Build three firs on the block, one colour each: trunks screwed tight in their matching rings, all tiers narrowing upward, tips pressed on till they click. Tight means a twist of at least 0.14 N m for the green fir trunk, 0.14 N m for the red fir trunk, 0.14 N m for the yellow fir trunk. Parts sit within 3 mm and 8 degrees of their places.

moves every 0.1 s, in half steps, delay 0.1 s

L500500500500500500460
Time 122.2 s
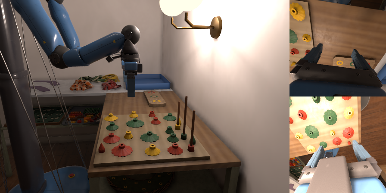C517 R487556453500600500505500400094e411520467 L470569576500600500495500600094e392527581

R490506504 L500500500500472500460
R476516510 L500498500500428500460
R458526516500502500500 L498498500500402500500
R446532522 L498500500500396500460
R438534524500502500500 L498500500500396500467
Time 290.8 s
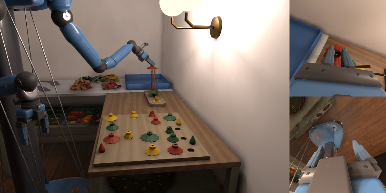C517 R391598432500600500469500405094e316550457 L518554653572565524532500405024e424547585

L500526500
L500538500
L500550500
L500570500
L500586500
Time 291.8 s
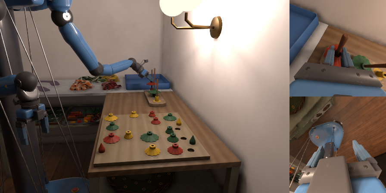C517 R391598432500600500469500405094e316550457 L518589653573564524532500405024e420551581

L498524500500500500518
L498510500
L500502500
hold
hold
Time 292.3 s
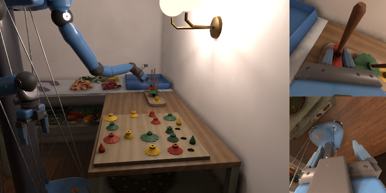C517 R390598432500600500469500405094e316550457 L518594653573564524532500405042e420551581

hold
hold
hold
L486492496
L474486490
L462482482500502500500
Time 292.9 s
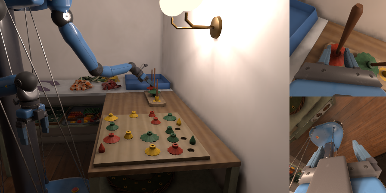C517 R391598432500600500469500405094e316550457 L515593652572564524532500405042e418552580

L458478468500504500500
L468480440500510500500
L482486414500516500500
L490492396500520500500
L494494390500522500500
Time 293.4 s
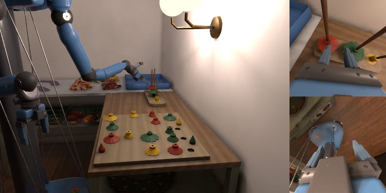C517 R390598432500600500469500405094e316551457 L508588633575565517521500402042e408559568

L496496388500522500500
L496496390500522500500
L496496390498522498500
L496496390498522498500
L496496388500524500500
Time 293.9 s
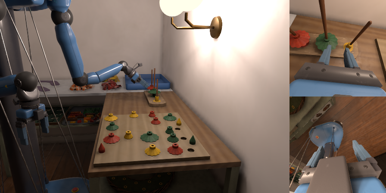C517 R390598432500600500469500405094e316551457 L506587603577564501501500400042e398563555

L494494388500524500500
L494494390498522500500
L494494390498522500500
L492496390500522500500
L486498390500522500500
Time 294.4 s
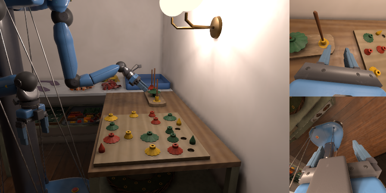C517 R390598432500600500469500405094e316550457 L504585572575565485481500402042e389564548

L476500394498522500500
L466502396498520500500
L456504400500518500500
L448506404500518500500
L438508412498518498500
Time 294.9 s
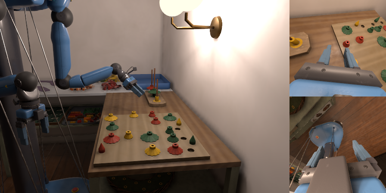C517 R391598432500600500469500405094e316551457 L494586544571565472463501407042e376564544

L430510418498516500500
L422510426500518500500
L416512434500520500500
L410512440498520500500
L408514446498520500500
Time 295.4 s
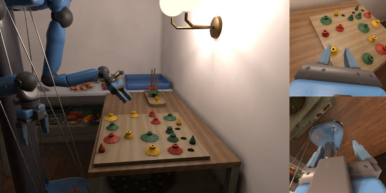C517 R390598432500600500469500405094e316551457 L472589525565564461448500414042e354559546

L408520456500520500500
L416526464498520500500
L444528478498514500500
L474526490500506500500
L492516496
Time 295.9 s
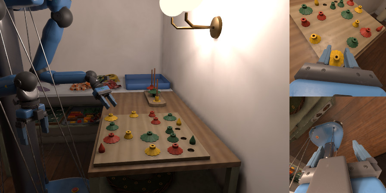C517 R390598432500600500469500405094e316551457 L454596516560564452437500422042e340552549

L498506500
hold
hold
L500508500
L502518500
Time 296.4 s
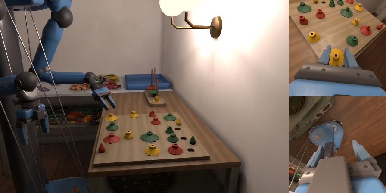C517 R390598432500600500469500405094e316550457 L454597516559564452437500422042e339551549

L502528500
L500534500
L500528500
L500520500500502500460
L500510500500502500460
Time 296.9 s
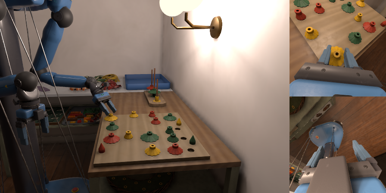C517 R390598432500600500469500405094e316550457 L454605516559564451436500423042e341552549

L498504500500500500460
L498502500500498500466
hold
L500502500
hold
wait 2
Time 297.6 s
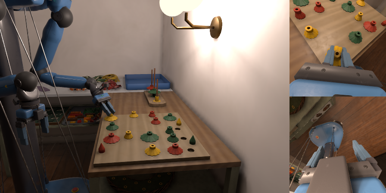C517 R390598432500600500469500405094e316550457 L454605516560564451437500422024e341552549

hold
L500490500
L500476500
L500456500
L500444500
L500452500
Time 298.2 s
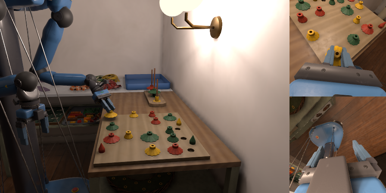C517 R391598432500600500469500405094e316550457 L454597516559564452437500423024e339551549

L500468500
L500484500
hold
hold
L514494504500498500500
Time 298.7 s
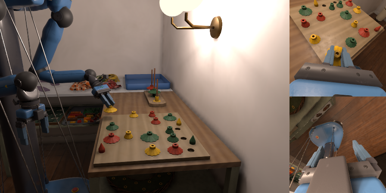C517 R391598432500600500469500405094e316550457 L454592516559564452437500423024e339551549

L532486510500494500500
L556476522500488500500
L576466534500484500500
L586460542500482500500
L588460548500480500500
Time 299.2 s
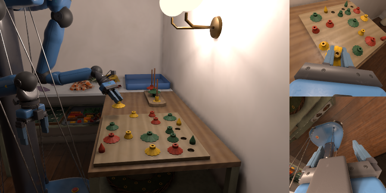C517 R390598432500600500469500405094e316550457 L470585524565564459446500416024e353558546

L584460558500480500500
L580458566500480500500
L574460572500480500500
L568462576502480500500
L564462580502482500500
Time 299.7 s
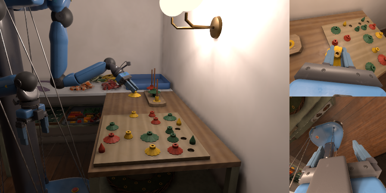C517 R390598432500600500469500405094e316550457 L492574542571564471463500407024e376564545

L560462584500484500500
L556462586500482500500
L556464588502482500500
L556464588502482500500
L556462586500482500500
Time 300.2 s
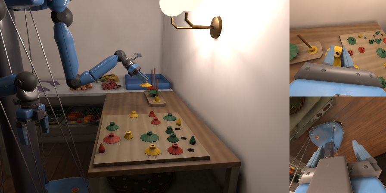C517 R390598432500600500469500405094e316550457 L508564566575564483478500402024e398564551

L556466586500482500500
L558470588500482500500
L556478586500482500500
L550488580502484500500
L534504556502488498500
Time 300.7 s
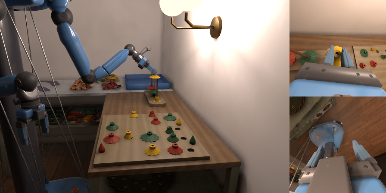C517 R391598432500600500469500405094e316550457 L523557589576565495494500400024e416558561

L518514530500492498500
L506510510
hold
hold
hold
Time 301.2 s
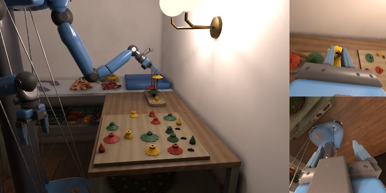C517 R390598432500600500469500405094e316550457 L526559594577564498497500400024e417558562

L500510500
L500520500
L500526500
L500530500
L500542500
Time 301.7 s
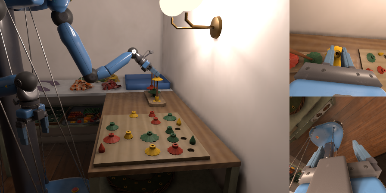C517 R391598432500600500469500405094e316550457 L526565594577564498497500400024e415558561

L500558500
L498580500
L498592500
L498588500
L500572500
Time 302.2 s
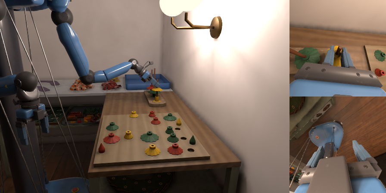C517 R391598432500600500469500405094e316550457 L526586594577564498497499400024e410560559

L500548500
L498528498502500500517
L498512500
L500504500500500502500
L500502500
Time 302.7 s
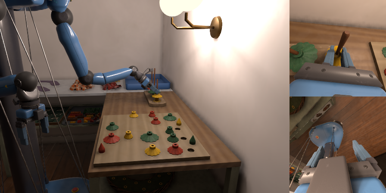C517 R390598432500600500469500405094e316550457 L526594594577564498497500400024e410561559

hold
hold
L500498500
hold
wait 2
L488494500
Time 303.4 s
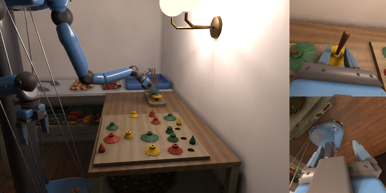C517 R390598432500600500469500405094e316550457 L526594594576565498497500400041e410561559

L472486500
L460480496
L454476486500502500500
L462482454500510500500
L474492420500518500500
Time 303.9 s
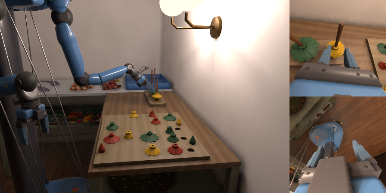C517 R390598432500600500469500405094e316550457 L516589589576565496494500400041e401563554

L484500400500520500500
L490502392500522500500
L494500390498524500500
L494500390498524500500
L494502388500522500500
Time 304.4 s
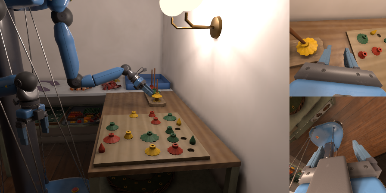C517 R391598432500600500469500405094e316550457 L513589559573565480474500404041e394564549

L494500390500522498500
L494500390498524500500
L496502390498524500500
L496502390500522500500
L494502390500522500500
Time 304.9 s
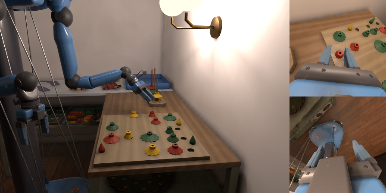C517 R391598432500600500469500405094e316550457 L511590529568565465454500411041e392564547

L494500390498524500500
L496502390498524500500
L496502390500522500500
L496502392500522500500
L494502392498524500500
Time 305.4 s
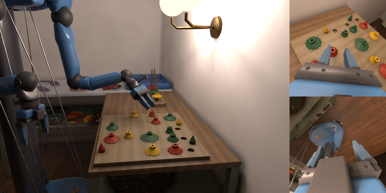C517 R390598432500600500469500405094e316550457 L510591498559565452436500423041e398564544

L494502392498524500500
L496502390498522500500
L496504392500522500500
L496510398500522500500
L496516410500520500500
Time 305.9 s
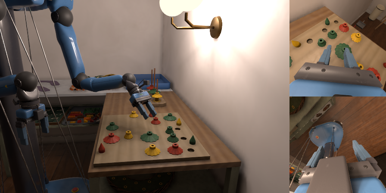C517 R390598432500600500469500405094e316550457 L508592469547565440421500438041e408561537

L496522440500512500500
L498524470498506500500
L500514492
hold
L500500502
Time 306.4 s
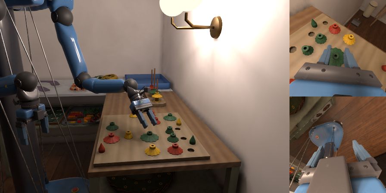C517 R390598432500600500469500405094e316550457 L508597460543564437418500443041e411560534

L500500500
hold
L500508500
L500518500
L500528500
L500532500
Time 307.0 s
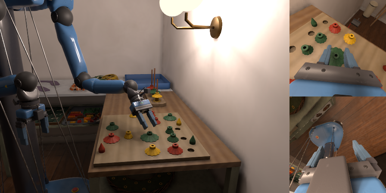C517 R390598432500600500469500405094e316550457 L508600460543564437418500443041e411560534

L500528502
L500520502500500500460
L500512500500500500460
L500504500500500500460
hold
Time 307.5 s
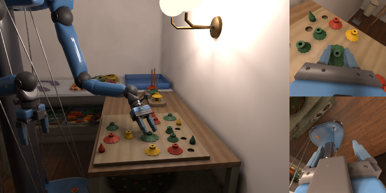C517 R391598432500600500469500405094e316550457 L508605460543564437418500443035e412560534

L500500500500500500472
hold
hold
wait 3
L498488500
L498474500
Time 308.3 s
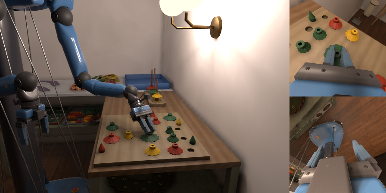C517 R390598432500600500469500405094e316551457 L508605460543564437418500443023e412560534

L500456500
L500444500
L500452500
L500468500
L502484500
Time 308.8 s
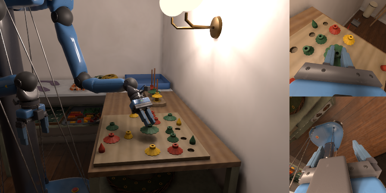C517 R390598432500600500469500405094e316551457 L508594460543564437418500443023e411560534

L502494500
hold
hold
L500494512502498500500
L502488530502494500500
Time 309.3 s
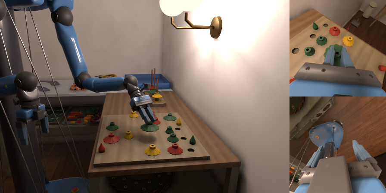C517 R391598432500600500469500405094e316550457 L508592461544565437418500443023e411560534

L506480556500490500500
L508472580498484500500
L508466594500482500500
L508464600500482500500
L510464602500480500500
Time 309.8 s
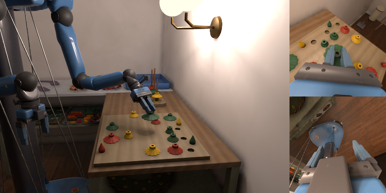C517 R390598432500600500469500405094e316550457 L510584483552564444427500432023e405562540

L510466600500480500500
L510464600502480500500
L510464600502480500500
L512462602500480500500
L510464600500480500500
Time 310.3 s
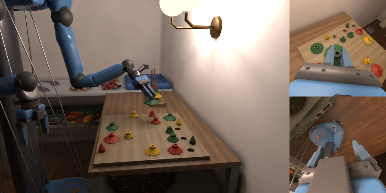C517 R391598432500600500469500405094e316550457 L513574511562564454441500419023e401563545

L510466600500480500500
L510466602500480500500
L510464602502480500500
L510464602502480500500
L510464602500480500500
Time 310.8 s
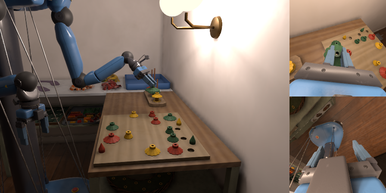C517 R390598432500600500469500405094e316550457 L515565539569564467457500410023e404563549

L510462602500480500500
L510464602500480500500
L510464602500480500500
L510462600502480500500
L510462600502480500500
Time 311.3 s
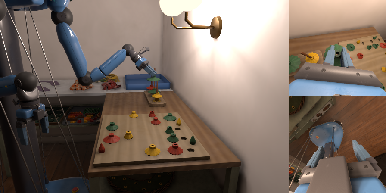C517 R391598432500600500469500405094e316550457 L518555567574564480474500403023e411561556

L508464600500480500500
L508464602500480500500
L510468604502480500500
L510472604502480500500
L508476606500478500500
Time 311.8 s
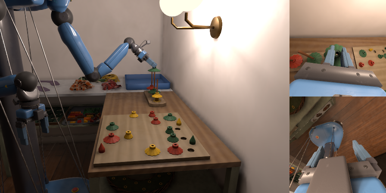C517 R391598432500600500469500405094e316550457 L520546595576564494493500400023e420556566

L508480606500478500500
L508488602500480500500
L506498592500482500500
L504508566502486500500
L502512536502492500500
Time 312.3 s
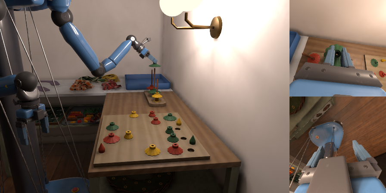C517 R391598432500600500469500405094e316550457 L522544621576565507510500400023e425551576

L502508514
L500502502
hold
hold
L500510498
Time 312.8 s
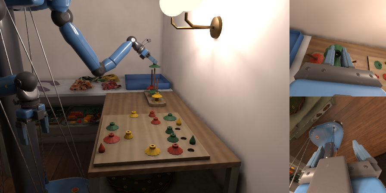C517 R391598432500600500469500405094e316550457 L522545622576565509511500401023e424551576

L498522498
L498530500
L498536500
L500556500
L500580500
